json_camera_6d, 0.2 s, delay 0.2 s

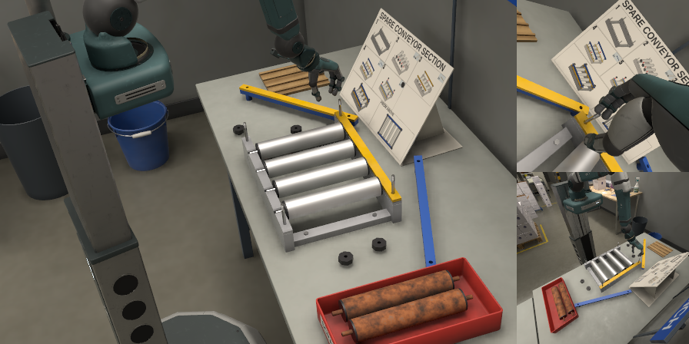R 189 -220 1998, 12 79 60, 82 -42 39, 34, tips 15 22 124, 24 71 125, 7 71 125. Base. Camera 1220, -12 -79 -60
{"arm": {"position": [0.189, -0.220, 1.998], "rotation": [-0.559, -0.447, 0.698, 0.820, -0.422, 0.386], "gripper": 0.034, "thumb": [0.015, 0.022, 0.124], "index": [0.024, 0.071, 0.125], "middle": [0.007, 0.071, 0.125]}, "base": [0.000, 0.000, 0.000]}

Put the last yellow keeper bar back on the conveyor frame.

{"arm": {"position": [0.160, -0.244, 2.054], "rotation": [-0.646, -0.399, 0.651, 0.754, -0.468, 0.461], "gripper": 0.034, "thumb": [0.015, 0.022, 0.124], "index": [0.023, 0.072, 0.126], "middle": [0.007, 0.072, 0.125]}, "base": [0.000, 0.000, 0.000]}
